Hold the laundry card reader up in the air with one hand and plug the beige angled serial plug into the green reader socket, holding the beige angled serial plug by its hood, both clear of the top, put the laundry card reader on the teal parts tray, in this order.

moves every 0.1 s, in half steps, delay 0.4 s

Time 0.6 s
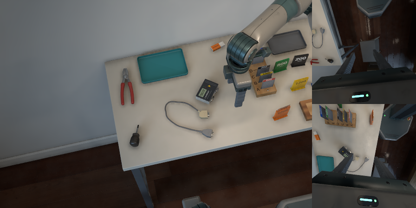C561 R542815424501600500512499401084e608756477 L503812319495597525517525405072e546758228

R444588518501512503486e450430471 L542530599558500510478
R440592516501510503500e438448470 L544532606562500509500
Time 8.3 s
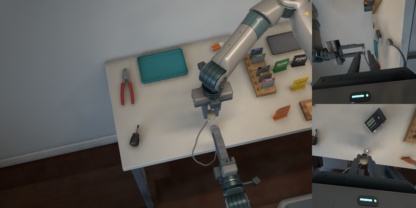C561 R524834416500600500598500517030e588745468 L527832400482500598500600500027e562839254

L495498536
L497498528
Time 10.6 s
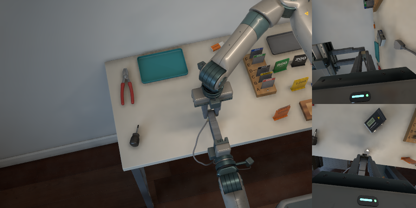C561 R524834416500600500598500517042e588745468 L524832417484502599500600498014e558831268

hold
R502494507
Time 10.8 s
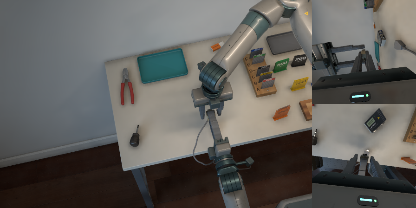C561 R524834416500600500598500517050e588745468 L524832417484502599500600498014e557831268

R498486525
R494480551500502500500
R490476577500508500500
R495490595500522500503 L504496499502500488500
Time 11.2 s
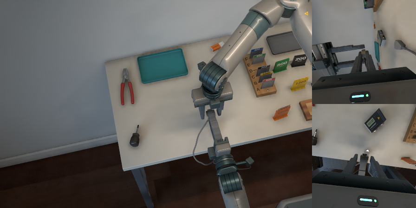C561 R524834416500600500598500518050e588745468 L524832417484502599500600498014e557831268

R502510606500542500500 L505496497505498470500
R510534606502558501516 L504498495510498444500
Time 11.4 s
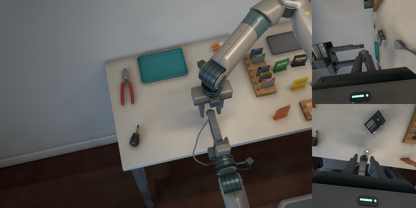C561 R523832419500600500598500517050e590747469 L524832417484502599500600498014e557831268

R511548602502566501500 L504498493513498420500
R514556595503570499511e534680513 L504496493517498402500e530540512
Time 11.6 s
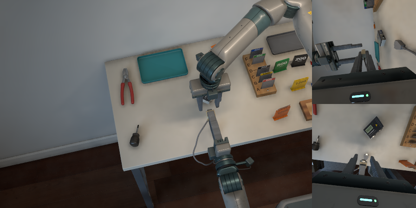C561 R522831429500600500599500510053e594752472 L524832417484502599504600498014e557831268

R516564589503568499500e529662501 L506496494520498391500
R518568581504562499500 L504496493520498385500
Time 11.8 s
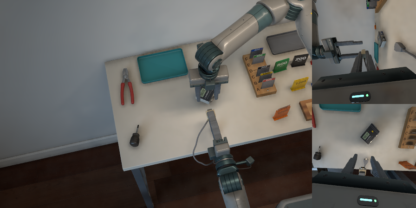C561 R523834439500600499600500493068e599762475 L524832416483502599521598501014e559834268

R516564555504542499500 L505496491521496381500
R510554528 L505496491521496381500
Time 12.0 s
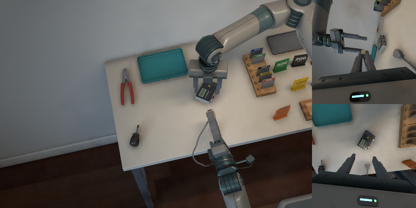C561 R523837445499600499598500478079e602779477 L524832416484503599542591504014e562837269

R507534511 L505496491521496381500
L502498492520498385500e545538531
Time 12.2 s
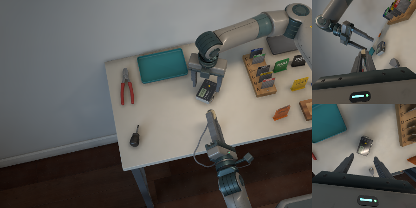C561 R524843452500600499592500460079e605791477 L524832416484502599569571510014e565842270

L502496492519498388500e527522519
L502498492517498394500e515512511
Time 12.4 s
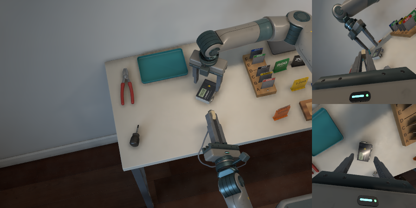C561 R525850456500600500587500451079e606796476 L525832415483502599593534515014e570847272

L504498493516496398500e509506505
L504498493517498401500e500500500
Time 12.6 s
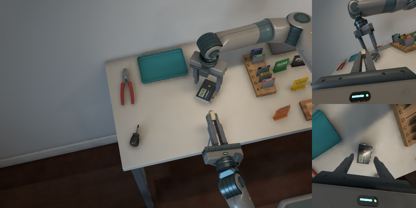C561 R525851456500600500587500451079e607797476 L525832414484502599598508516014e575851275

R503496499 L504496495517498401500e505502504
L502496492517498401500e500500500
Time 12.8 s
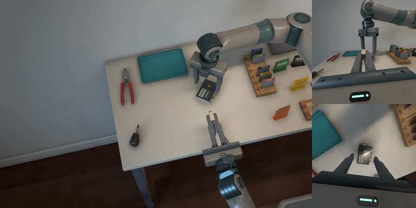C561 R525851456500600500587500451079e607797476 L525832414484502599593468516014e576853276

L504496495518498399500e503504503
L502496492517498402500e499500497
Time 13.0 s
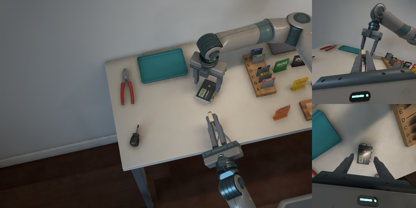C561 R525851456500600501587500451079e607797476 L525832414484502599580442515014e577853276

L502498494515498408500e505504504
L502498494512498422500e500500500
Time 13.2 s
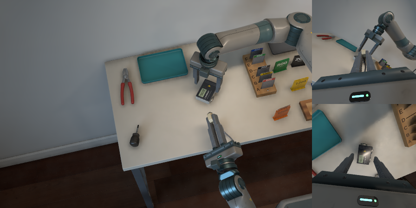C561 R525851456500600501587500451079e607797476 L525832413484502599565425512014e577853276

L504498495510498442500e495496496
L505498497506498462500
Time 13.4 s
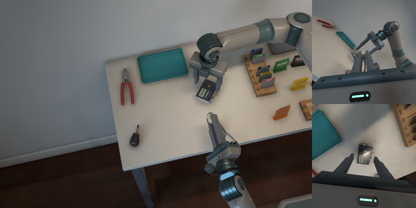C561 R525851456500600501587500451079e607797476 L525832413484502599540409508014e577854275

hold
hold
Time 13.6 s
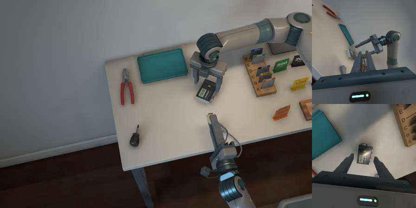C561 R525851456500600501587500451079e607797476 L525832412484502599516401505014e578854275

hold
hold
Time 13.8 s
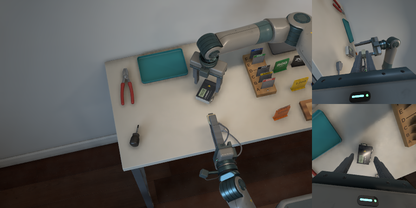C561 R525851456500600501587500451079e607797476 L525832412483502599501400502014e577854275

hold
hold
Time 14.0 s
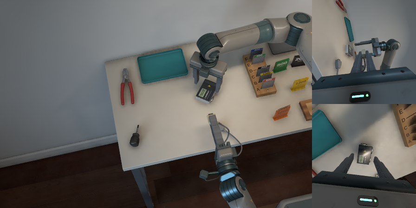C561 R525851456500600501587500451079e607797476 L525832412483502599499400502014e578854275

L501498496
hold
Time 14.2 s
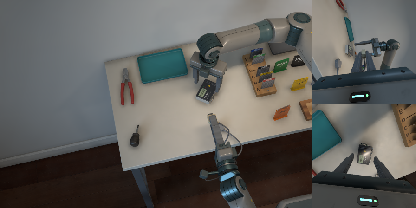C561 R525851456500600501587500451079e607797476 L525832412483502599499400502014e578854275

hold
hold
hold
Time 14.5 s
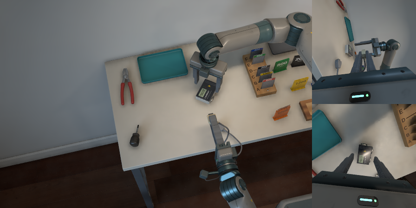C561 R525851456500600501587500451079e607797476 L525832412483502599499400502014e578854275

hold
hold
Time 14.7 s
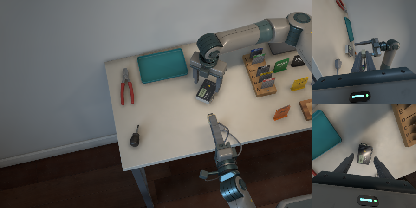C561 R525851456500600501587500451079e607797476 L525832412483502599500400502014e577854275

hold
hold
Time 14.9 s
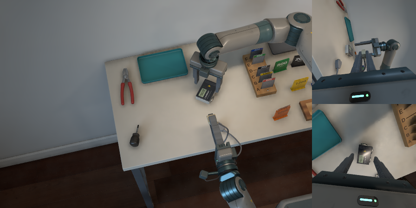C561 R525851456500600501587500451079e607797476 L525832412483502599500400502014e577854275

hold
R503518497500502500500
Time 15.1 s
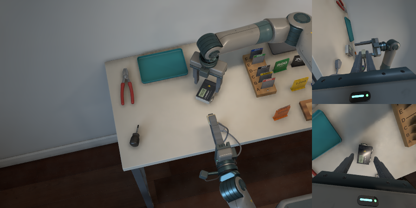C561 R525851456500600501587500451079e607797476 L525832412483502599500400502014e577854275

R505536497
R505548497
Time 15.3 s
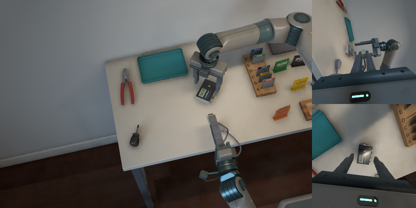C561 R525851456500600501587500451079e607797476 L525832412483502599499400502014e577854275

R504542499500502500500
R503530499
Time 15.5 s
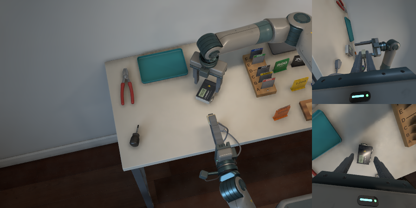C561 R525851456500600501587500451079e607797476 L525832412483502599500400502014e577854275

R503518499
hold
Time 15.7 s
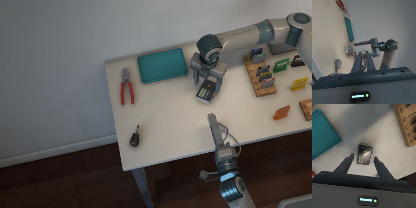C561 R525854456500600501587500451079e607799476 L525832412483502599499400502014e577854275

hold
hold
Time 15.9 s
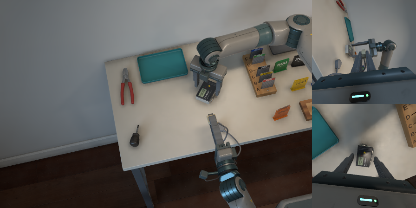C561 R525858456500600500587500450079e607800476 L525832412483502599499400502014e577854275

hold
R503498499500500500460
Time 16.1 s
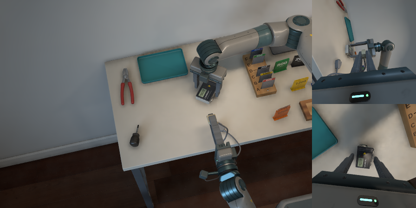C561 R525860456500600501587500450079e608800476 L525832412483502599499400502014e577854275

R503498499500500500460
R503496499500500500460
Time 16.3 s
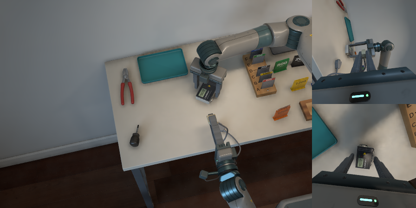C561 R525860456500600501587500450079e608800476 L525832412483502599500400502014e577854275

R503496499499500502490
R503486499499500502490
R503468499500500500490
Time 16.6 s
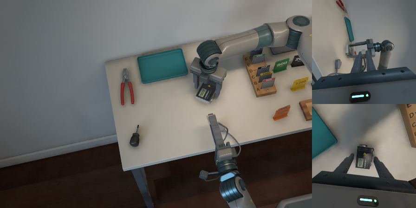C561 R525861456500600500587500450062e608800476 L525832412483502599500400502014e577854275

R503444497500504500500
R502424494500512500500
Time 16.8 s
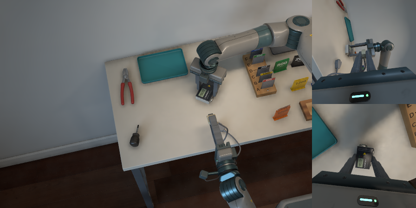C561 R525860456500600500587500450059e608800476 L525832412483502599499400502014e577854275

R501422492500528500500
R498436487500548500500
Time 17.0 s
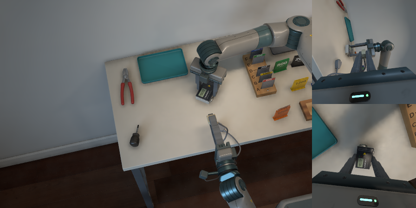C561 R525860456500600500587500450059e608800476 L525832412483502599499400502014e577854275

R495454482501566498500
R496466480501578498500
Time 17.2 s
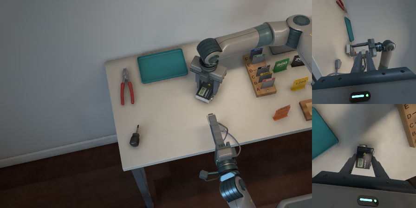C561 R525855456500600500586500449059e607798476 L525832412483502599499400502014e577854275

R495472477501584498500
R495476477500588500500e486446504
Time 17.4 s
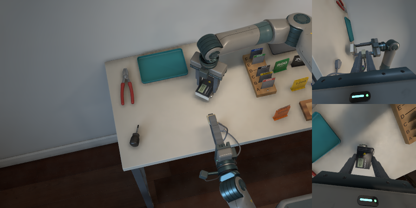C561 R525849455500600500581500442059e606795476 L525832412483502599500400502014e577854275

R495478477500588500500e489434503
R495478477500588500500e491416503 Le497494503
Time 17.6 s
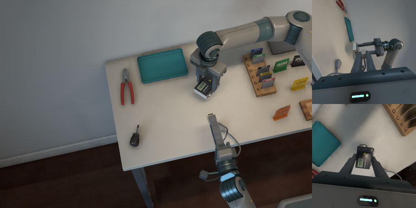C561 R524845454500600500568500426059e604792477 L525832412483502599500400502014e578854275

R495476475498588499500e489406501 Le497494503
R495478477500588500500e488414498
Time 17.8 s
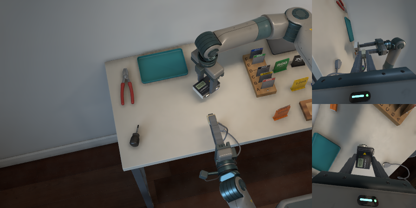C561 R523843451501600501541500409059e603787477 L525832412483502599499400502014e577854275

R493476475497590501500e485426493
R492476472498594499500e482426490
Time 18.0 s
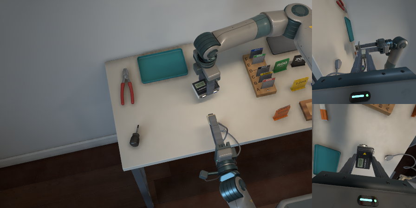C561 R523842450501600500523500403059e602781477 L525832412483502599500400502014e578853275

R493476475497590501500e488444492
R493476475500590500500e488454492
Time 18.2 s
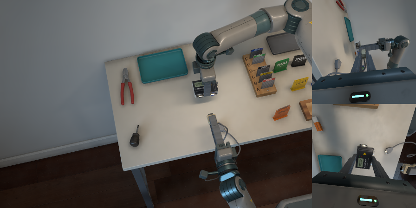C561 R522840448501600500493500400059e601774477 L525832412483502599499400502014e577854274

R495476477500588500500e488458492
R495478477500588500500e485456489
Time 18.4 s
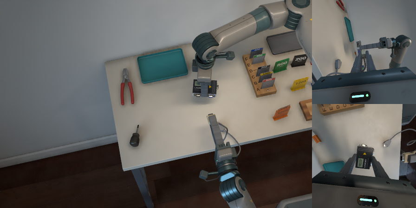C561 R521838446501600499465500406059e600767476 L525832412483502599500400502014e577854274

R493478475498586499500
R493478475497584501500
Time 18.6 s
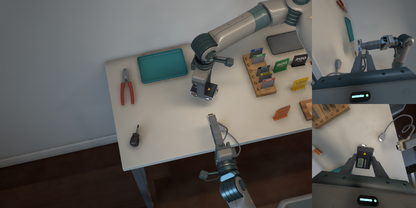C561 R520836444501600499442500419059e599764476 L525832412483502599499400502014e577854274

R497480472497574501500
R500484466499556502500
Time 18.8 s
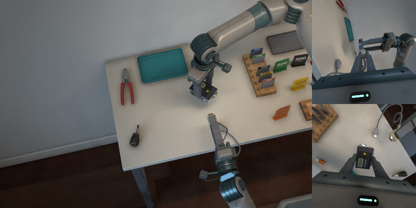C561 R520835442501600499427500432059e598760475 L525832412483502599500400502014e577854274

R503488463500536500500
R505492464
